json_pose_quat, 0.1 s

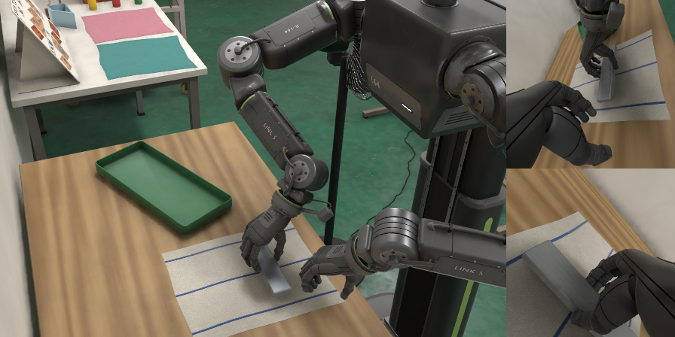R 426 79 35, 0 0 -100, 99 15 0, 34, tips 13 16 105, 18 64 105, 4 62 106, -10 59 102, -23 58 92. L 377 253 113, 1 -2 -100, -57 82 -2, 40, tips 13 -13 105, 18 -65 105, 3 -66 105, -10 -66 102, -23 -68 92. Base. Camera 757 861 860, -30 -76 -58, -93 36 0
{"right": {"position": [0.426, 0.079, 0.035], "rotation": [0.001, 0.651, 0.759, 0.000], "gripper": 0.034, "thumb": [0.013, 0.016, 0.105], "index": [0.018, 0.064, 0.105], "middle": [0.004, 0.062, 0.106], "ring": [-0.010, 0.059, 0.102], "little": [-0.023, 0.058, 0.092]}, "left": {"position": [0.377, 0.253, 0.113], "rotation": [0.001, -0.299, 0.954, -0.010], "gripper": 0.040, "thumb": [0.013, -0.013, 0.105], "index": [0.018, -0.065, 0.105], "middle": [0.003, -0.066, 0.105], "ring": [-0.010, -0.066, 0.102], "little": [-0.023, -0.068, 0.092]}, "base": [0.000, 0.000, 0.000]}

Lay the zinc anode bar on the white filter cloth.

{"right": {"position": [0.425, 0.078, 0.018], "rotation": [0.000, 0.650, 0.760, 0.002], "gripper": 0.019, "thumb": [0.015, 0.049, 0.092], "index": [0.017, 0.045, 0.101], "middle": [0.004, 0.051, 0.102], "ring": [-0.010, 0.054, 0.101]}, "left": {"position": [0.377, 0.252, 0.113]}}
